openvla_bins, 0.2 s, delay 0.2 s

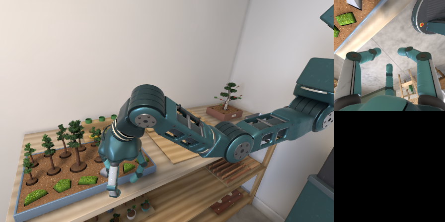R -120 184 421, -11 92 37, 83 29 -48, 46, tips 0 -31 152, 27 16 152, -27 16 152. Base. Camera 477, 10 -92 -37

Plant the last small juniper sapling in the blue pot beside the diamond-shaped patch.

done
